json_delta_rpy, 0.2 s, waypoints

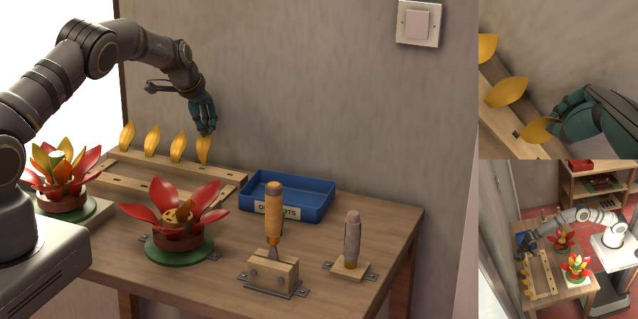R 672 -49 905, -12 -20 -97, 99 1 -13, 0, tips 14 34 103, 18 47 103, 4 45 100. Base. Camera -706 -826 1592, 81 40 -43, 44 -90 -1

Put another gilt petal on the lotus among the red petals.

{"arm": {"position": {"x": -2.9, "y": -1.1, "z": 10.9}, "rotation": {"roll": 0.0, "pitch": 0.1, "yaw": 0.0}, "thumb": {"thumb_x": 0.6, "thumb_y": 6.7, "thumb_z": -2.0}, "index": {"index_x": -0.5, "index_y": -4.3, "index_z": -1.7}, "middle": {"middle_x": 0.1, "middle_y": -2.5, "middle_z": -1.2}}, "base": {"forward": 0.2, "left": 0.8, "turn_left": 0.0}}
